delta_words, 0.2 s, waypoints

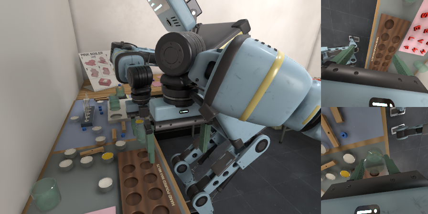R -70 347 582, 1 100 0, 96 -1 28, 55. L 35 244 321, 0 100 0, -96 0 -27, 110. Base. Camera 408, -1 40 92, 100 2 0

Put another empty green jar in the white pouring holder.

R left 1 up 43 away 3 close 10 L right 0
